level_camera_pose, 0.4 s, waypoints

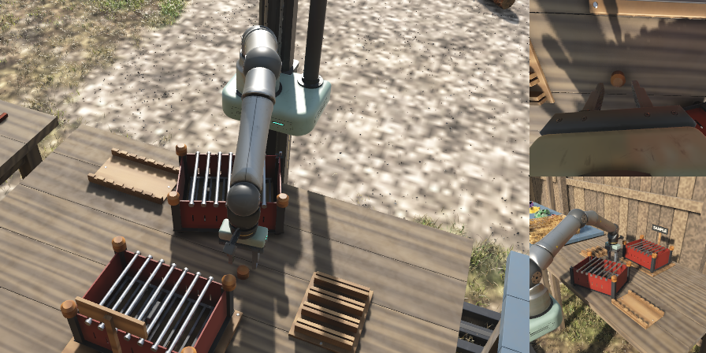R -17 1129 894, 0 100 0, -97 0 25, 50. Base. Camera 1189, 2 68 73, 100 -3 0
R496782473500600500403500525050 B500500500

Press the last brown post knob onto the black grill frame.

R496792474500600500403500525050
